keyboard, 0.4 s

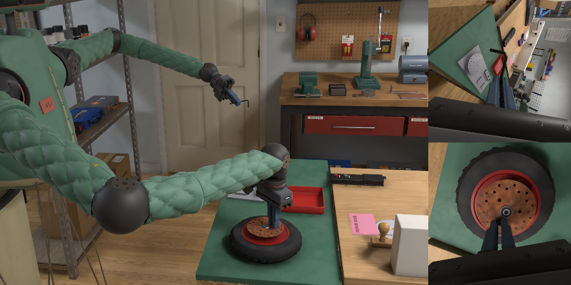R 151 727 1178, 1 100 0, -54 1 84, 8. L 78 558 1872, 58 48 -66, 25 -87 -42, 4. Base. Camera 809, -1 37 93, 100 4 0

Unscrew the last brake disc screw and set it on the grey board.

R> z15 L> x4
